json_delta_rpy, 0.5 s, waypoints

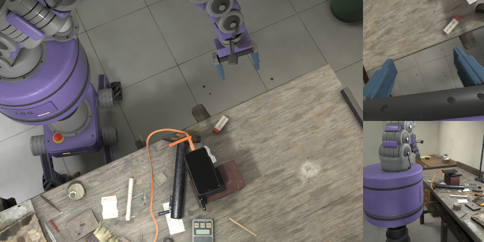R 135 634 241, 38 22 -90, 12 -97 -19, 94. Base. Camera 618 378 1448, -28 5 -96, 14 99 2

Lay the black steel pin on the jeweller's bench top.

{"arm": {"position": {"x": 171.5, "y": -112.0, "z": 12.5}, "rotation": {"roll": -1.4, "pitch": -9.5, "yaw": -24.4}}}
